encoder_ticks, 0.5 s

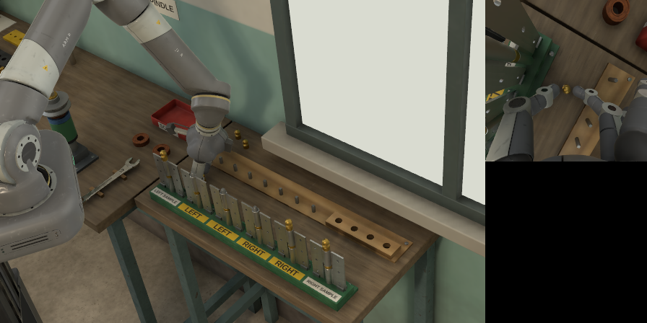R joints -52 61 -28 108 -94 -51 107, 440 283 31, -19 21 -96, 57 82 7, 24, tips 0 -24 176, 30 124 157, 0 23 178, -30 122 160. Torso joints 945. Camera 301 -1243 1365, 12 75 -65, 95 -28 -14
1458,2748,1725,3278,984,1470,3265,24,0,-24,176,30,124,157,0,23,178,-30,122,160,945

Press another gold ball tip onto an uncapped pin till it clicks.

1461,2753,1729,3275,989,1474,3259,8,0,-15,176,30,124,158,0,15,178,-30,124,157,945
